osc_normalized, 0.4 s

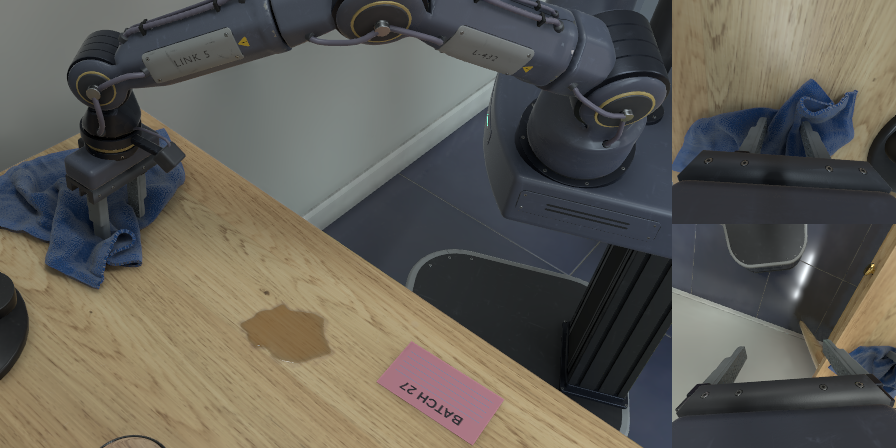R 475 70 934, 0 0 -100, 0 100 0, 110. L 615 415 774, 1 2 -100, 36 93 2, 48. Camera 236 1077 1499, 11 -71 -69, -96 -24 10

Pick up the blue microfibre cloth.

[0.000, 0.000, 0.000, 0.000, 0.000, 0.000, -1.00, -0.020, 0.008, 0.001, -0.008, -0.004, -0.005, 0.47]
